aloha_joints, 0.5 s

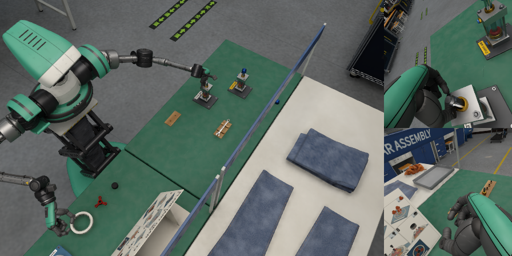R joints 98 95 -91 121 41 -58 127, 533 -442 272, 69 27 -67, 35 -94 -1, 6, tips 17 32 106, 18 62 108, 7 43 74, -9 40 66, -22 39 59. L joints 44 60 -22 70 23 -101 88, 474 634 128, 0 0 -100, 19 -98 0, 1, tips 17 -35 107, 18 -58 108, 6 -44 74, -10 -40 66, -21 -39 59. Torso joints 268. Base. Camera 1123 -467 1574, -30 45 -84, 82 57 2
[0.770, 1.040, -0.389, 1.229, 0.404, -1.754, 1.535, 0.01, 0.017, -0.035, 0.107, 0.018, -0.058, 0.108, 0.006, -0.044, 0.074, -0.010, -0.040, 0.066, -0.021, -0.039, 0.059, 1.708, 1.657, -1.593, 2.104, 0.712, -1.014, 2.218, 0.07, 0.017, 0.032, 0.106, 0.018, 0.062, 0.108, 0.007, 0.043, 0.074, -0.009, 0.040, 0.066, -0.022, 0.039, 0.059, 0.268, 0.000, 0.000, 0.000]

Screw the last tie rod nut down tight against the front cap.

[0.771, 1.040, -0.388, 1.227, 0.404, -1.754, 1.534, 0.00, 0.018, -0.038, 0.103, 0.020, -0.051, 0.105, 0.006, -0.044, 0.071, -0.010, -0.040, 0.063, -0.020, -0.039, 0.056, 1.708, 1.657, -1.593, 2.103, 0.712, -1.013, 2.217, 0.07, 0.017, 0.032, 0.106, 0.018, 0.063, 0.108, 0.007, 0.044, 0.074, -0.010, 0.040, 0.065, -0.021, 0.039, 0.058, 0.268, 0.000, 0.000, 0.000]
